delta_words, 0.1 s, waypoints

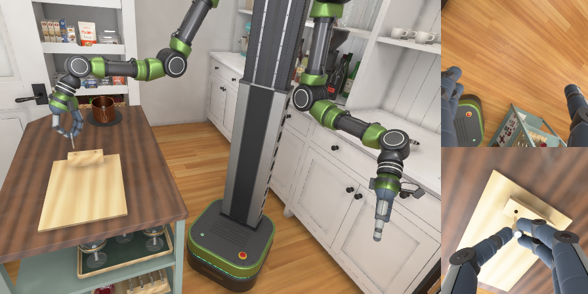R -493 480 834, 0 100 0, 52 0 85, 4, tips 0 -10 145, 12 11 147, -12 11 146. L 512 521 532, 5 94 -33, -61 -24 -76, 126, tips 0 75 145, 12 -74 147, -12 -74 147. Base. Camera 629, 5 50 86, 99 -10 0

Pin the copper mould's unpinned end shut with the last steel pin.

R left 1 up 10 tipaway 0 close 4t500508497i500490496m500497499 L left 1 B500500500
